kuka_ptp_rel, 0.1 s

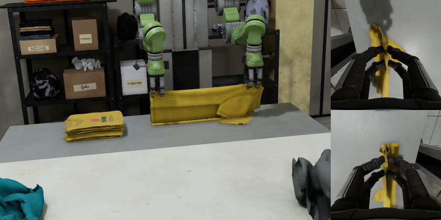R joints 1 -24 60 72 111 158 -70, 401 -205 148, -16 0 -99, -99 1 16, 0, tips 18 -7 147, 18 9 147, -18 8 147, -18 -8 147. L joints 0 -24 59 73 110 159 -69, 403 198 149, -15 0 -99, 99 1 -15, 0, tips 19 7 147, 18 -9 147, -18 -6 147, -18 11 146. Torso joints 783. Base. Camera 2211 -393 628, -95 11 -29, 13 99 -5

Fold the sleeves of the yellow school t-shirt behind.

R: PTP_REL {A1 0.03, A2 2.21, A3 -1.21, A4 -1.86, A5 0.26, A6 -0.27, A7 0.28}
L: PTP_REL {A1 -0.01, A2 2.10, A3 -1.23, A4 -1.74, A5 0.30, A6 -0.34, A7 0.29}
